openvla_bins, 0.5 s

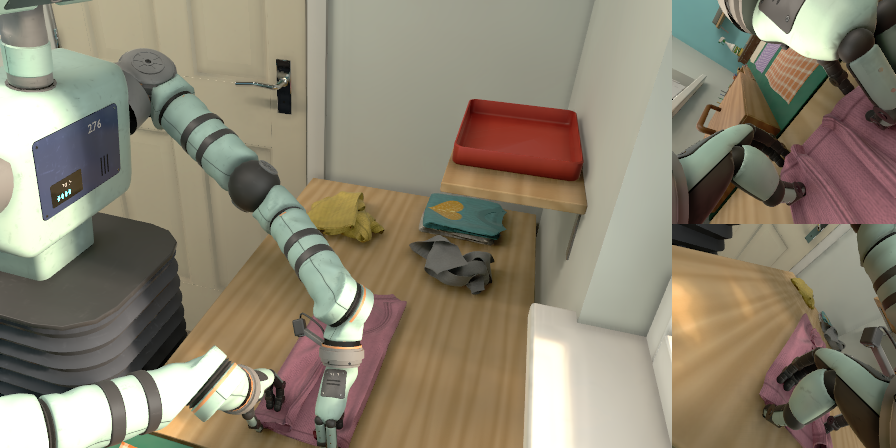R -110 297 874, 13 85 51, 39 -52 76, 30, tips 13 19 104, 18 61 105, 3 61 105. L -1 317 843, 12 84 53, 22 -54 81, 32, tips 12 -17 105, 18 -62 106, 4 -61 106. Base. Camera 723, 2 -85 -52

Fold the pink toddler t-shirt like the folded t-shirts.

129 126 131 128 128 128 0 130 146 121 127 114 123 129 119 126 129 127 131 128 128 128 0 129 107 122 128 143 124 128 137 125 128 128 128
